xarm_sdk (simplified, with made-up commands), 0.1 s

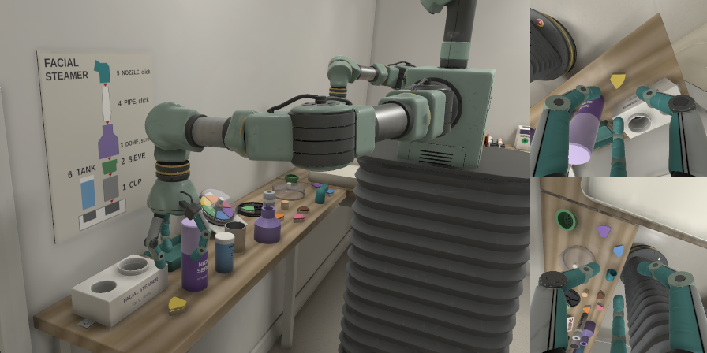R 404 -313 200, 0 0 -100, -98 19 0, 62, tips 0 -39 146, 34 19 146, -34 19 146. L 409 559 122, 0 0 -100, 3 100 0, 58, tips 0 37 147, 32 -19 146, -32 -19 147. Base. Camera -87 1177 502, 43 -86 -28, -89 -46 4
right.set_servo_cartesian([403.5, -312.9, 199.8, -179.9, 0.0, -100.8])
right.set_gripper_position(369)
right.move_thumb(0.0, -38.8, 146.3)
right.move_index(33.7, 19.3, 146.3)
right.move_middle(-33.7, 19.3, 146.3)
left.set_servo_cartesian([409.0, 559.2, 121.9, -179.9, -0.1, 178.2])
left.set_gripper_position(349)
left.move_thumb(0.0, 37.2, 146.8)
left.move_index(32.1, -18.7, 146.4)
left.move_middle(-32.0, -18.8, 147.2)
base.move(0.0, 0.0, 0.0)

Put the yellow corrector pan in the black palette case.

right.set_servo_cartesian([403.5, -313.1, 199.8, -179.9, 0.1, -100.8])
right.set_gripper_position(368)
right.move_thumb(0.0, -38.4, 146.4)
right.move_index(34.1, 19.4, 146.2)
right.move_middle(-34.1, 19.4, 146.2)
left.set_servo_cartesian([409.2, 560.2, 63.3, -180.0, 0.0, 178.0])
left.set_gripper_position(350)
left.move_thumb(0.0, 37.3, 146.8)
left.move_index(32.1, -18.8, 146.3)
left.move_middle(-31.4, -18.6, 147.1)
base.move(-0.1, 0.1, 0.0)
